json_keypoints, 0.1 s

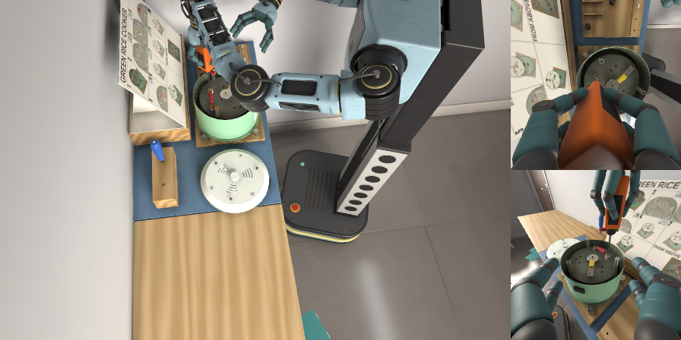R 427 -139 1030, 35 86 -38, 93 -37 0, 100, tips 19 -58 131, 19 58 131, -19 58 131, -19 -58 131. L 534 2 1067, 0 1 -100, -95 -31 0, 18, tips 20 17 129, 19 -17 130, -19 -16 129, -19 17 129. Base. Camera 237 772 1971, 7 -42 -90, -98 -20 2
{"right": {"points": [385.4, -242.6, 1074.8, 371.5, -117.2, 1029.6, 482.4, -161.7, 1029.9], "thumb": [18.6, -58.0, 130.8], "index": [18.6, 57.8, 131.3], "middle": [-18.6, 58.0, 130.9], "ring": [-18.6, -57.6, 130.8]}, "left": {"points": [533.9, 0.9, 1186.7, 515.7, -3.7, 1066.7, 551.6, 7.9, 1066.8], "thumb": [19.6, 16.8, 128.5], "index": [18.6, -17.1, 129.6], "middle": [-18.6, -16.3, 129.3], "ring": [-18.6, 17.0, 129.4]}, "base": [0.0, 0.0, 0.000]}

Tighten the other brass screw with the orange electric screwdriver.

{"right": {"points": [386.3, -242.6, 1074.6, 372.3, -117.2, 1029.3, 483.2, -161.7, 1029.6], "thumb": [18.6, -57.2, 130.8], "index": [18.6, 57.2, 131.3], "middle": [-18.6, 58.0, 131.0], "ring": [-18.6, -56.9, 130.8]}, "left": {"points": [534.5, 2.2, 1183.3, 523.1, -0.2, 1063.3, 544.9, 6.8, 1063.3], "thumb": [18.3, -16.2, 107.5], "index": [19.6, 30.9, 84.7], "middle": [-17.6, 31.6, 84.4], "ring": [-18.6, -30.8, 85.6]}, "base": [-0.1, 0.0, 0.000]}
